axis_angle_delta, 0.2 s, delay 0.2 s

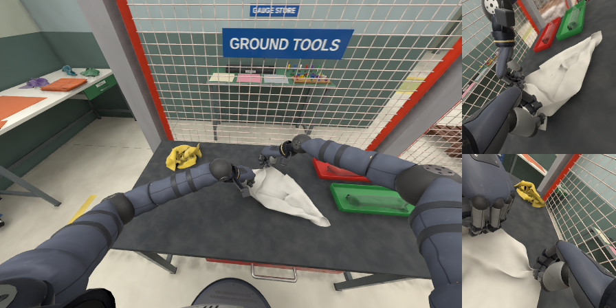R 634 -119 906, 2 2 -100, 55 83 3, 0, tips 15 44 121, 20 58 125, 5 55 124, -13 51 122, -28 53 109. L 501 -24 907, 2 -3 -100, -69 73 -3, 0, tips 18 -47 120, 22 -60 126, 4 -56 125, -12 -50 121, -28 -52 109. Base. Head 5 45. Camera 131 7 1478, 70 6 -71, 9 -100 0

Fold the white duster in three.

right position: 0.0 -0.1 0.2; rotation: 0.47 -0.66 -0.59 0.5; thumb: 0.4 2.5 -1.3; index: 0.0 -1.8 -0.7; middle: 0.0 -0.6 -0.3; ring: 0.0 0.0 0.0; little: 0.0 0.0 0.0
left position: 0.1 0.0 0.1; rotation: 0.00 -0.28 -0.96 0.5; thumb: 0.1 -2.0 -1.1; index: -0.2 2.2 -0.9; middle: 0.1 0.9 -0.5; ring: 0.0 -0.1 0.0; little: 0.0 0.0 0.0
base: 0.0 0.0 0.0
